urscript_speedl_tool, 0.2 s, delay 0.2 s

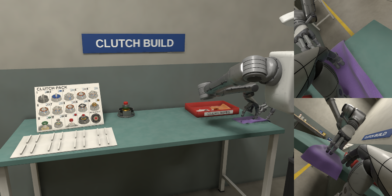R 881 564 1640, -60 79 -15, -76 -62 -18, 83, tips 11 1 134, 25 100 135, 7 101 135, -11 44 72. L 726 532 1536, -29 95 -7, -93 -30 -23, 84, tips 11 -1 134, 26 -102 135, 7 -101 135, -11 -44 71. Base. Camera 564, 0 25 97, 100 0 0

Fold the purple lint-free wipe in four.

speedl(in_tool([0.000, 0.000, 0.000, 0.00, 0.00, 0.00]), a=5) # right
rq_move(50) # right
set_thumb([0.000, 0.000, 0.000]) # right
set_index([0.000, 0.000, 0.000]) # right
set_middle([0.000, 0.000, 0.000]) # right
set_ring([0.000, 0.000, 0.000]) # right
speedl(in_tool([-0.001, 0.020, 0.007, 0.00, 0.00, 0.00]), a=5) # left
rq_move(51) # left
set_thumb([0.000, 0.000, 0.000]) # left
set_index([0.000, 0.000, 0.000]) # left
set_middle([-0.005, 0.000, 0.000]) # left
set_ring([0.000, 0.000, 0.000]) # left
set_base([0.000, 0.000, 0.00])
